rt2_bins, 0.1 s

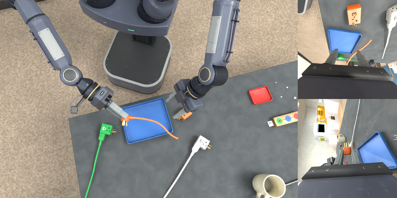R 622 202 177, 28 90 -34, 8 -37 -92, 23. L 526 364 134, 38 -37 -84, 76 64 6, 60. Camera 750 348 936, -27 -10 -96, -31 95 -1

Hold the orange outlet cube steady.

0 125 133 129 130 143 124 255 118 141 120 120 124 136 117
